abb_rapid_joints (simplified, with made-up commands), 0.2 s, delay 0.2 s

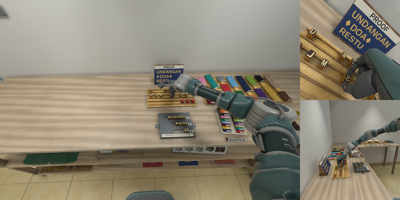R joints 63 40 -83 79 40 -50 55, 661 -169 34, 0 0 -100, 100 0 0, 7, tips 15 31 125, 15 62 126, 6 44 74, -10 40 66, -21 39 59. Torso joints 736. Base. Camera 130 -8 651, 62 -3 -78, -5 -100 0
MoveAbsJ [62.9,39.8,-82.7,79.2,40.5,-50.4,54.7], v10, fine, tool0;
g_MoveTo 7.1;
Set_thumb [15.1,30.8,124.5];
Set_index [15.4,62.2,125.9];
Set_middle [6.3,43.7,74.1];
Set_ring [-9.8,40.0,65.8];
Set_little [-21.0,39.3,59.2];
Set_torso [735.8];
Set_base [0.0,0.0,0.0];

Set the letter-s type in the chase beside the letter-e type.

MoveAbsJ [63.4,40.1,-82.4,80.0,41.0,-51.2,54.5], v30, fine, tool0;
g_MoveTo 0.0;
Set_thumb [16.1,42.2,120.7];
Set_index [17.4,49.6,122.0];
Set_middle [6.3,43.7,71.2];
Set_ring [-9.8,40.0,62.8];
Set_little [-21.0,39.3,57.2];
